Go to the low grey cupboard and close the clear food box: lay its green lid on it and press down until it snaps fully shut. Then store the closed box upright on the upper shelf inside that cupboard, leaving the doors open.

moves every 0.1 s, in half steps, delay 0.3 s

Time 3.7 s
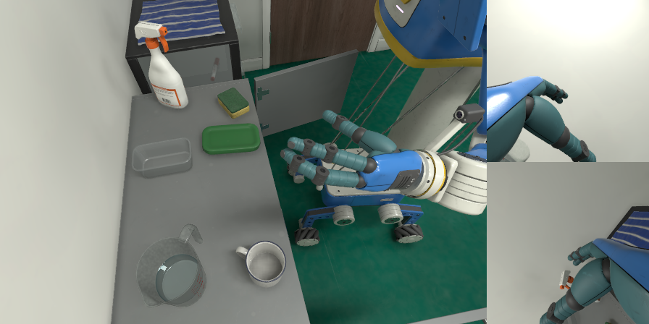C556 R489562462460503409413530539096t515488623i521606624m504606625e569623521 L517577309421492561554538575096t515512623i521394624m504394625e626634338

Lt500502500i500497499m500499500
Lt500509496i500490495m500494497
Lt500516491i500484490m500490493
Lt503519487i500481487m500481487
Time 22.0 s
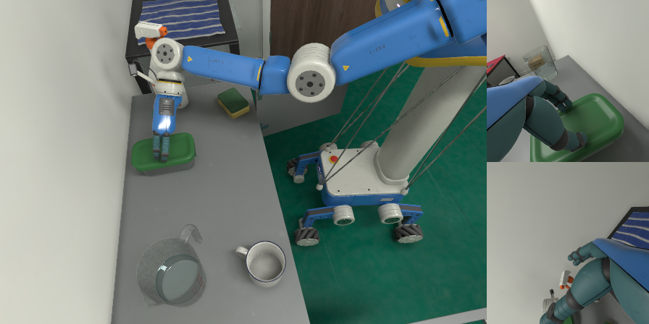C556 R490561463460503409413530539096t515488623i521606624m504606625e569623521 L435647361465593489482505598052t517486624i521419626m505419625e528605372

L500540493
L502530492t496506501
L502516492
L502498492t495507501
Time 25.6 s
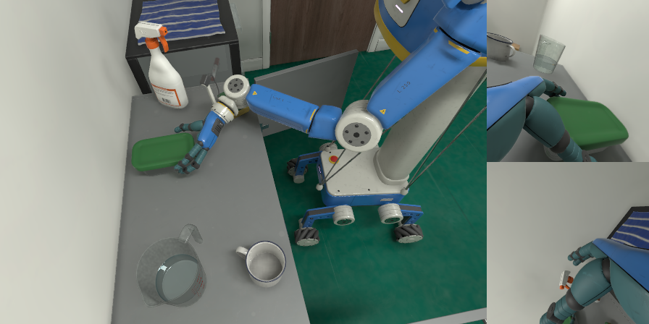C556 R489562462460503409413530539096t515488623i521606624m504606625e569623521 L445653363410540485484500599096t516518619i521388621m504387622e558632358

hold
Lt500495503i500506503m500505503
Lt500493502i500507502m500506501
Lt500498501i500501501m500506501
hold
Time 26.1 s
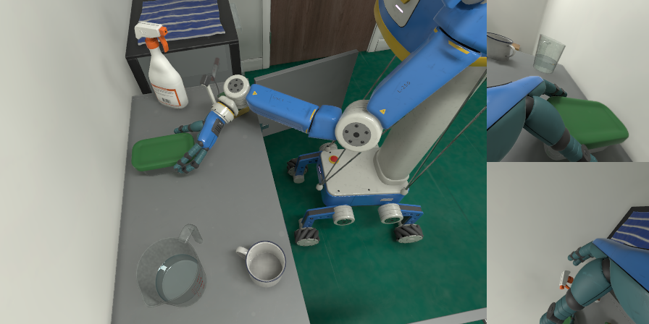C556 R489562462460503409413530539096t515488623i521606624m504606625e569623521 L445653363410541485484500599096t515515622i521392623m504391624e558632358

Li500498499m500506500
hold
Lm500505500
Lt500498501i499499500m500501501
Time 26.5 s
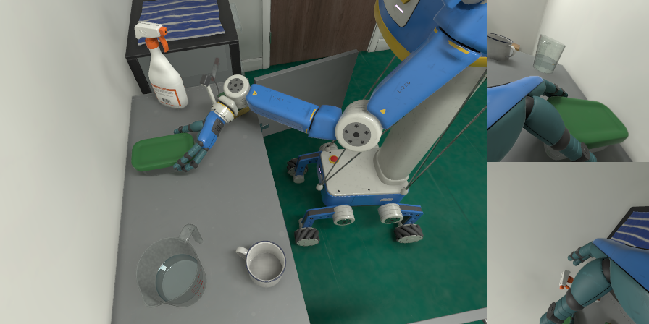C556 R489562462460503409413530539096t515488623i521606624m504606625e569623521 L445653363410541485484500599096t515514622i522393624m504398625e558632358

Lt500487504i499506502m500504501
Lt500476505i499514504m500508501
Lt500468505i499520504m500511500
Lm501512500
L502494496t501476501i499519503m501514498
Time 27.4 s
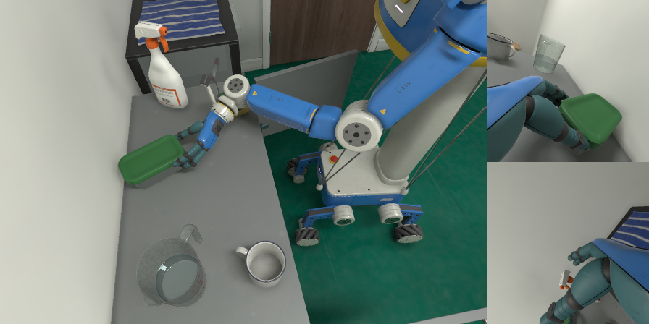C556 R489562462460503409413530539096t515488623i521606624m504606625e569623521 L445652362410541485484500599067t515492627i521404627m504416625e558632357

L503460498t503477498
L502472499i499520499m500502500
Lt503478497m500503500
hold
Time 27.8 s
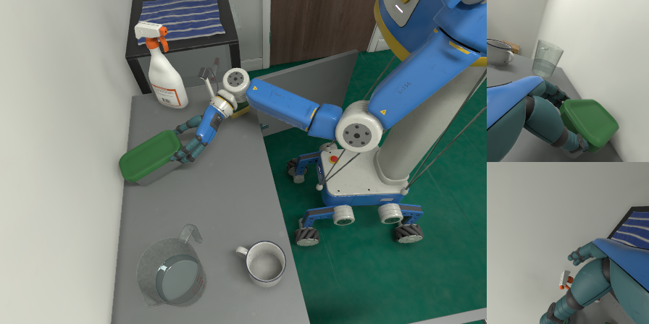C556 R489562462460503409413530539096t515488623i521606624m504606625e569623521 L445646362410541485484500599065t514492626i521407627m504417625e558632357

Lt504476497i499520500m500504500
Lt504475497i499521499m500505500
hold
L503500498501502502500t503474496i500522499m500505500e500498490
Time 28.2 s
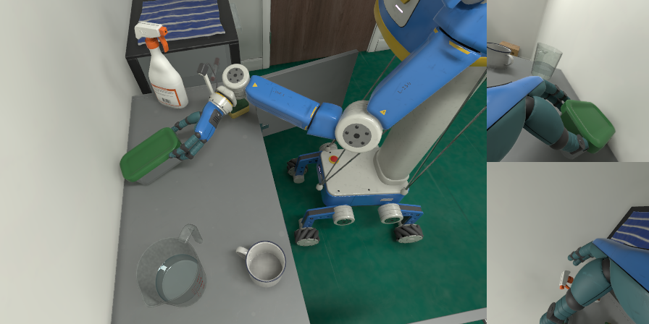C556 R489562462460503409413530539096t515488623i521606624m504606625e569623521 L445644362410541485484500599065t514492625i521408626m504418625e557632357

L507506495501506502500
L509516492500512500500
L510524486500518500500
L510526483500524500500
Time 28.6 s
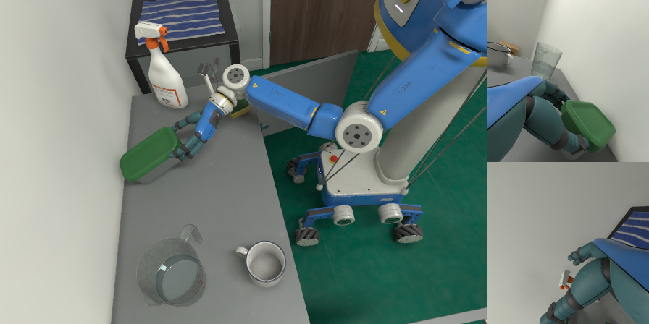C556 R489562462460503409413530539096t515488623i521606624m504606625e569623521 L445645362409540487486500599064t516493625i521408626m504419625e558632355

L512526482500528500500
L512522482500532500500
L512518482500534500500
L511510485500530500500t502471495i499526498m500506500
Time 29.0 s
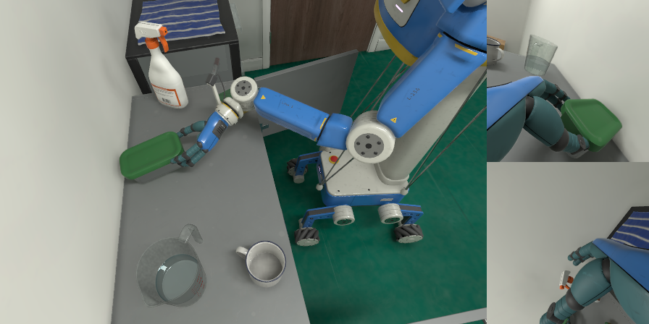C556 R489562462460503409413530539096t515488623i521606624m504606625e569623521 L447650360409541501501500600064t516492625i522408626m504419626e564634348

L510506490500522500500
Lt502470495i499527497
hold
Li498527497m501500500
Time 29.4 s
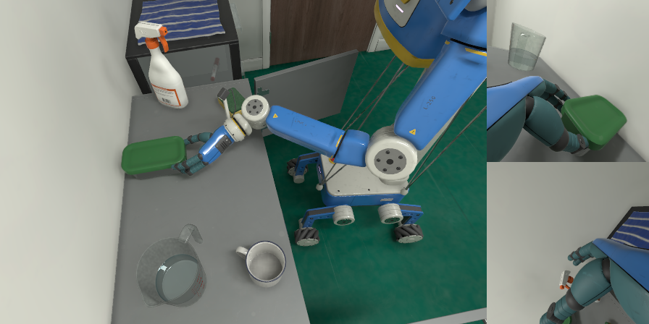C556 R489562462460503409413530539096t515488623i521606624m504606625e569623521 L449653358411541519521500598059t516491625i522408626m503424625e571634337

L502498499500500500500
hold
Lt501485499i500514500
Lt500501500i501500500m499500500
L500498500t500502500i501498500m499498500
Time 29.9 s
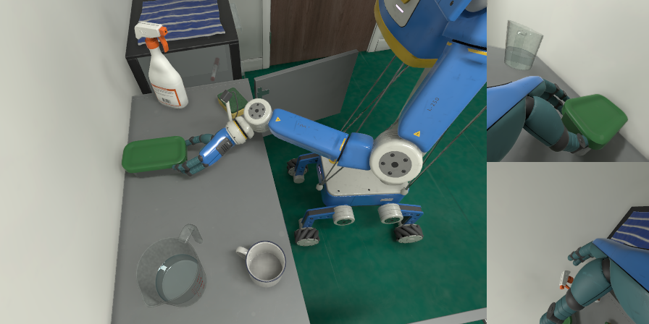C556 R489562462460503409413530539096t515488623i521606624m504606625e569623521 L449654358411541520522500598059t516490625i521408625m504424626e572633337

Lt500504500i500496500m499496500
Lt499509500i500491500m500484500
Lt499520498i499481495m501476501
Lt500523495i499478491m501474498
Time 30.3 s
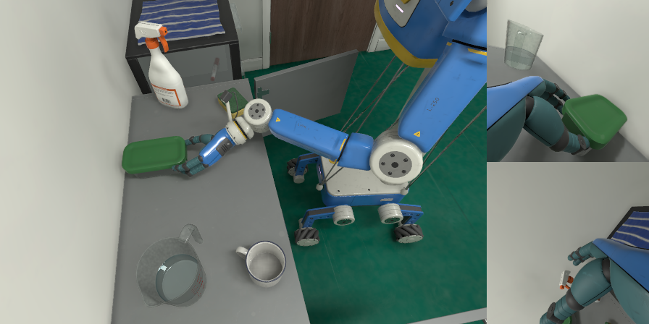C556 R489562462460503409413530539096t515488623i521606624m504606625e569623521 L449654358411541520522500598064t516493625i522405625m503423626e571633337

Lt500517495i499487494m501480496
Li500498499m500487495
Li500505503m500493498
L500496500500498500500m500497499
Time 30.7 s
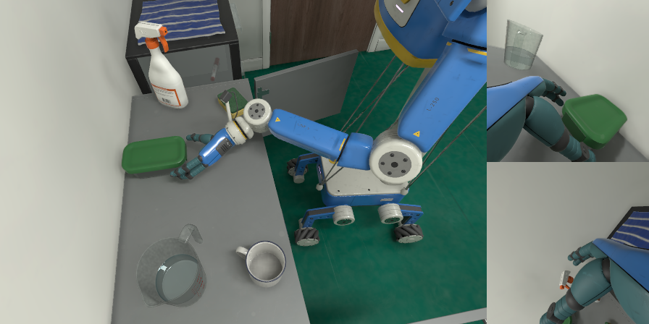C556 R489562462460503409413530539096t515488623i521606624m504606625e569623521 L449654358411541520522500598096t516516621i521384618m504394624e571633337

L498496501501492502500e487498509
L492496506503482501500
L485496510504472502500
L479498512506468501500
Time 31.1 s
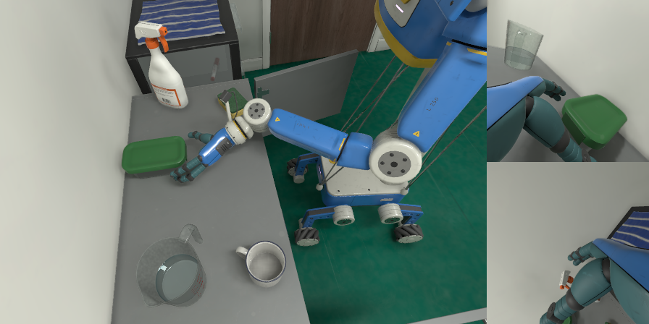C556 R489562462460503409413530539096t515488623i521606624m504606625e569623521 L449654358410541518520500598096t515519620i521388621m504388622e571633337

L472496509504470502500
L467494505503474501500
L464494501503478501500
L468494500503484501500
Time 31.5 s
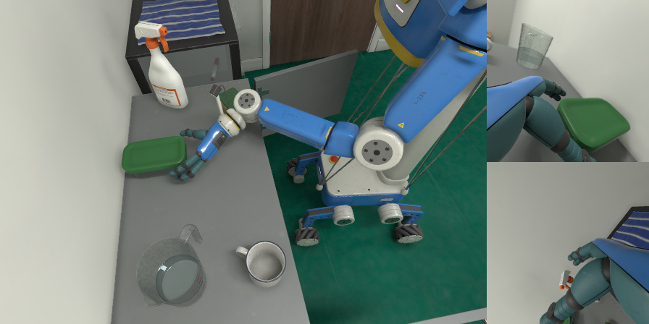C556 R489562462460503409413530539096t515488623i521606624m504606625e569623521 L444654359408539502501497600096t515519620i521389621m504388622e563633349

L477496499501490502500
L487496499
L496496498500498500500
hold
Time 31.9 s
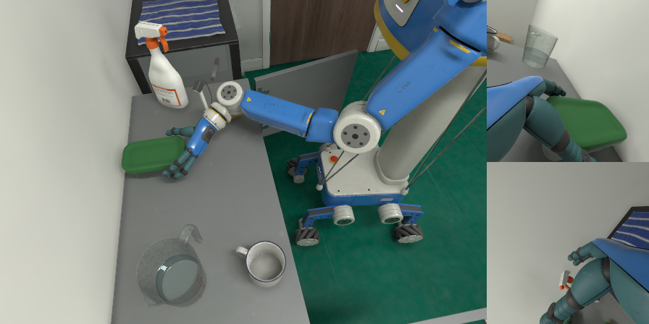C556 R489562462460503409413530539096t515488623i521606624m504606625e569623521 L438653360408539491489495599096t515519620i521389621m504388622e554630356

hold
hold
Lt500494503i500505503m500505503
hold
Lt500494503i500507503m500505503
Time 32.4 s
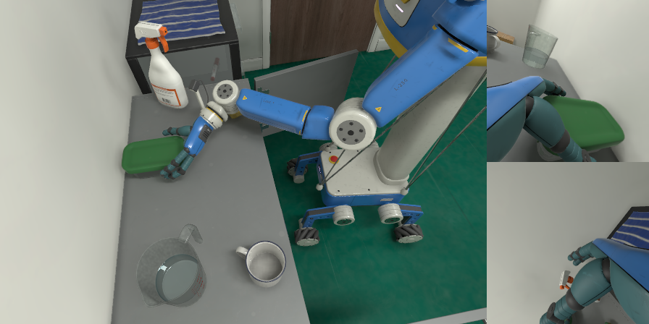C556 R489562462460503409413530539096t515488623i521606624m504606625e569623521 L437653360408539491488495599096t515519620i521389621m504388622e553629357

Lt500499500i500502501m500505501
Lm500505501
Lm500505500
Lm500505500
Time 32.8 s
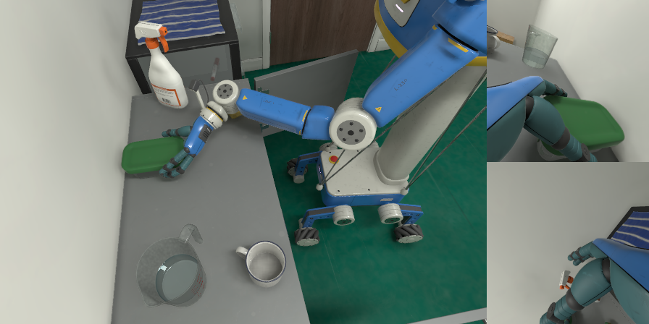C556 R489562462460503409413530539096t515488623i521606624m504606625e569623521 L437653360408539491488495599096t516515622i521393624m504394625e553629357

Lm500505500
Lm500505500
Lm500505500
Lm500505500
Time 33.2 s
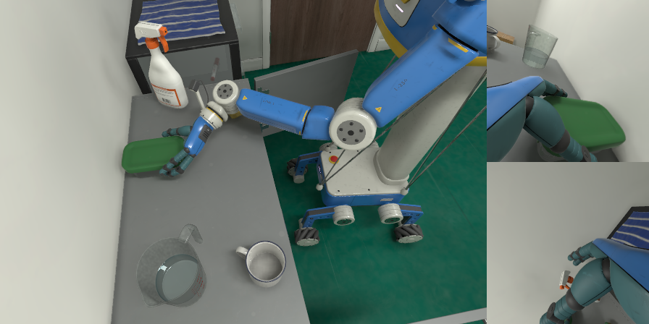C556 R489562462460503409413530539096t515488623i521606624m504606625e569623521 L437653359408539491488495599096t516515622i521392623m504400625e553629357

Lm500505500
Lm500505500
Lm500505500
Lm500505500
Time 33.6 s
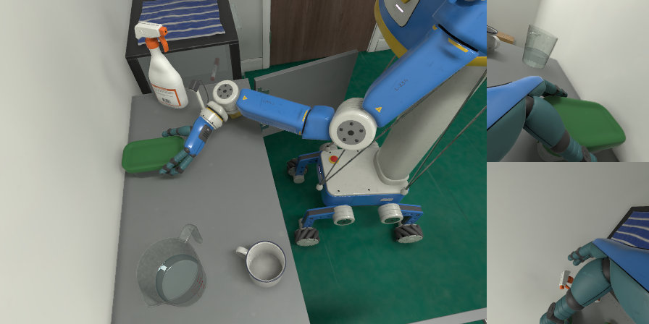C556 R489562462460503409413530539096t515488623i521606624m504606625e569623521 L437653359408539491488495599096t516515622i521392624m504406625e553629357

Lm500505500
Lt499500500m500505500
Lm500505500
Lt499494502i500505502m500501500
Lt500484504i500511504m500504500
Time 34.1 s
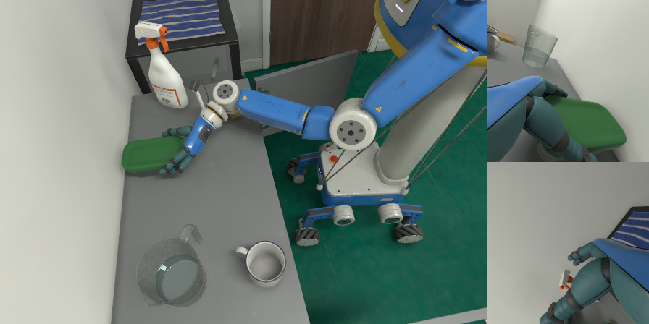C556 R489562462460503409413530539096t515488623i521606624m504606625e569623521 L437653359408539491488495599096t516516621i521393624m504411625e553629357

Lt500475504i499516504m501507499
Lt499475504i499515504m501510499
Lt498474504i498518502m501516497
Lt497472505i498518502m501516498
hold
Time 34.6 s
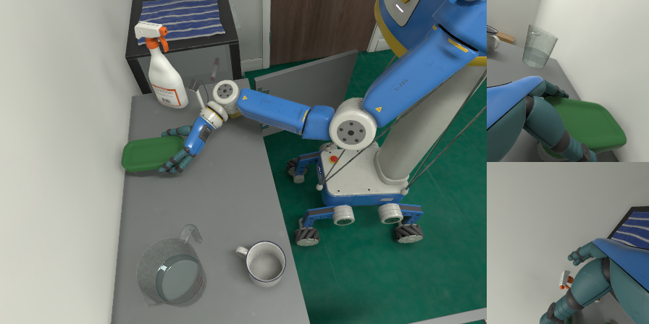C556 R489562462460503409413530539096t515488623i521606624m504606625e569623521 L437652360408539491488495599090t518510623i522398626m503411626e553629357

Li498511501
hold
Lt492471504i499508501
L499504496
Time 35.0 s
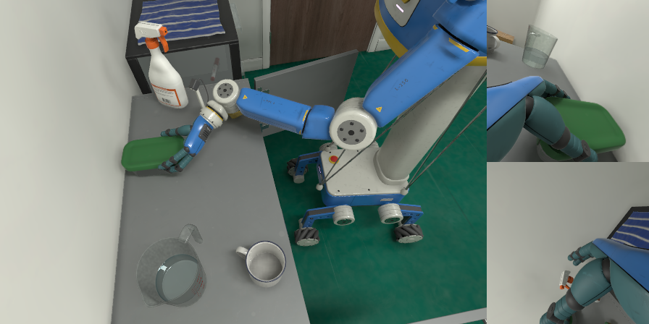C556 R489562463460503409413530539096t515488623i521606624m504606625e569623521 L437652360408539491488495599087t519511624i522405626m503413625e553629357

L501500494t491472503
L502494496
L507480495t491472503
L512468496t497473503i499512501m501512498
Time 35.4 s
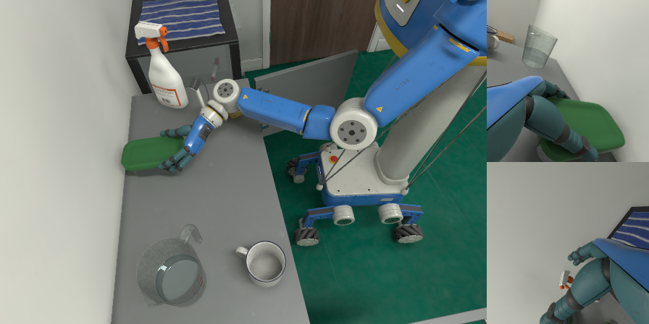C556 R489562463460503409413530539096t515488623i521606624m504606625e569623521 L437651360408538491488494599085t520509624i522406626m503413625e553629357

L513464498t500477502i500511500m501511498
L512468499t505478502m500513498e502500489
L509480499t504477502i499510500m500512498
Li499509501
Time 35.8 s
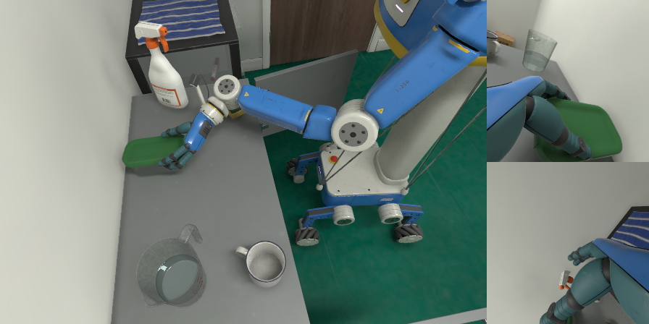C556 R489562462460503409413530539096t515488623i521606624m504606625e569623521 L439647360408539491488495599075t515502626i521409627m504415625e555630356

L503496501
hold
hold
L502500499
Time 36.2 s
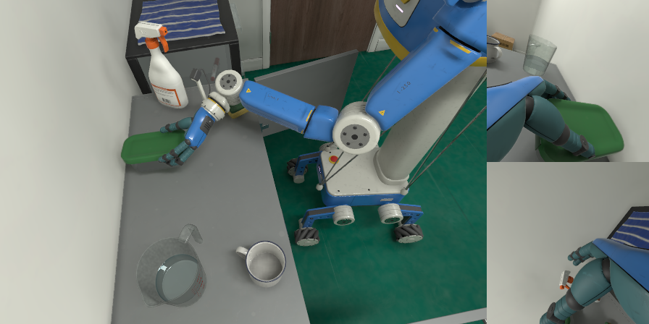C556 R489562462460503409413530539096t515488623i521606624m504606625e569623521 L439645359408539491488495599075t518503626i521410627m503416625e555630354

L502504499503500501500
L502510499506500501500
L503516498507500503500
L503520498508500502500
L503520498508500502500
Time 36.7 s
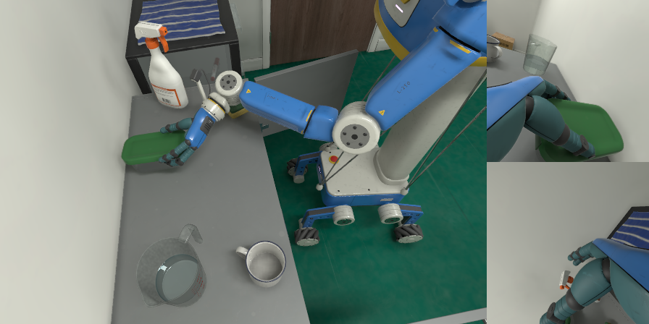C556 R489562462460503409413530539096t515488623i521606624m504606625e569623521 L439646360408539491488495599075t518503626i521410627m503416625e555630355

L503514498507500503500
L503508498504500502500
hold
L502498499
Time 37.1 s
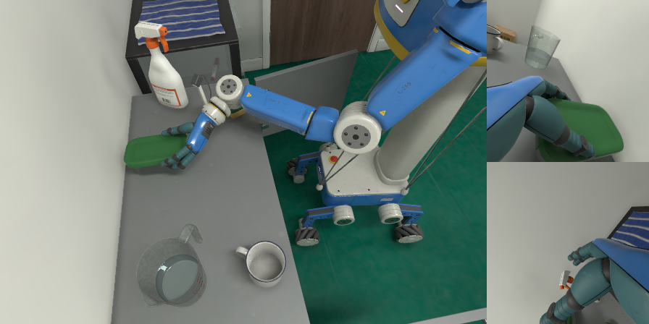C556 R489562462460503409413530539096t515488623i521606624m504606625e569623521 L440650360408539493488489599075t518503626i521410627m503416625e556631355

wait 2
Lt500488501i500505500m500506499
Lt499500500i500501500m500501500
Lt500502499i500498500m500498500
Lt500504499i500496500m500495500
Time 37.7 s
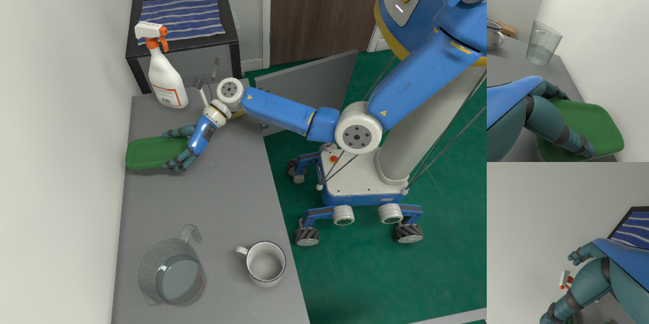C556 R489562462460503409413530539096t515488623i521606624m504606625e569623521 L440651359408538494488488599075t519503626i521409627m503416625e556631355

Lt499511496i500488498m500482500
Lt502522490i500483495m501477498
Lt497519490i500485494m501479496
Lt496509495i500490495m501487496
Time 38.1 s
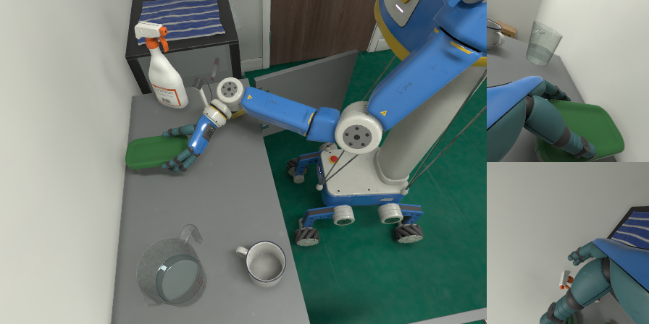C556 R489562462460503409413530539096t515488623i521606624m504606625e569623521 L440651359408538494488488599085t519507624i521405627m503409626e556631355

Lt496497501i500495498m500494498
Lt495494503
Lt499496502i500499500
Lt499499501
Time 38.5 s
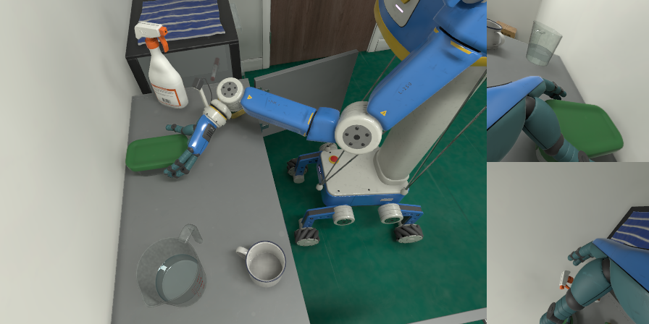C556 R489562462460503409413530539096t515488623i521606624m504606625e569623521 L440651359408538494488488599096t516523617i521389621m504388622e556631355

Lt503500500
Lt501500500
L502498499
L499500503497500499500
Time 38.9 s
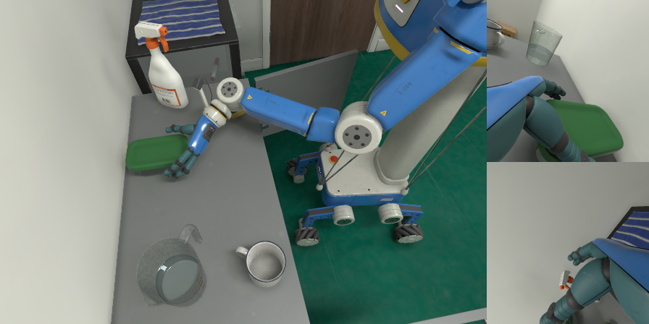C556 R489562462460503409413530539096t515488623i521606624m504606625e569623521 L440651359408538494488488599096t515519619i521388621m504387622e556631355

L498502508494500499500
L499506516492500498500
L499506516491500497500
L497504514492498498500
L498502508494498499500
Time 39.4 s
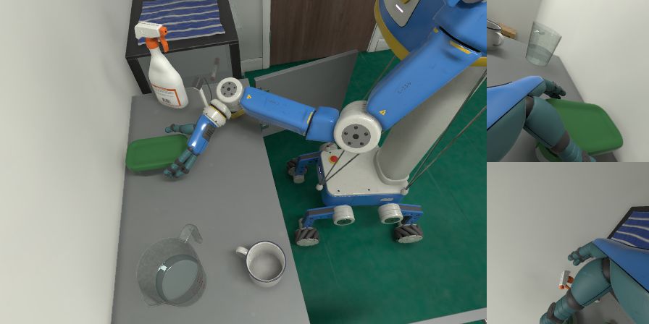C556 R489562462460503409413530539096t515488623i521606624m504606625e569623521 L439652361408538493488490599096t515518619i521388621m504387622e555631357

hold
hold
hold
Lt500494503i501505503m500510503
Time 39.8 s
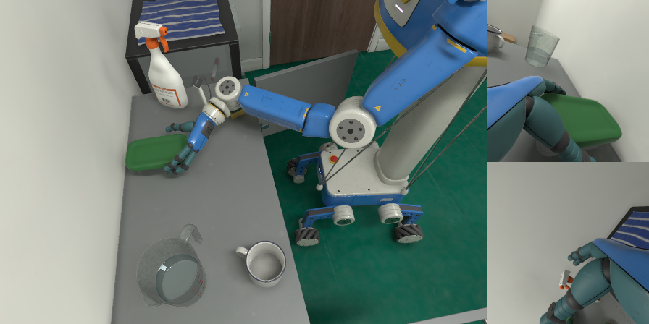C556 R489562462460503409413530539096t515488623i521606624m504606625e569623521 L439653363408539490487496599096t515518619i521388621m504387622e554630359

Lt501486505
Lt501492504i501505503m500510503
Lt502490503i499505502m500506501
Lt501492502i498505502
Lt501489502i497507502
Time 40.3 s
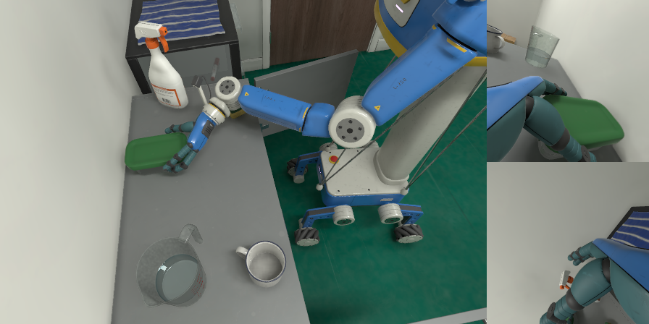C556 R489562462460503409413530539096t515488623i521606624m504606625e569623521 L439653363408539490487496599096t516510623i522391623m504397625e554630359

Lt501483501i497507502
Lt502478502i497506502
Lt502474501
Lt501474500i498505502m501501501
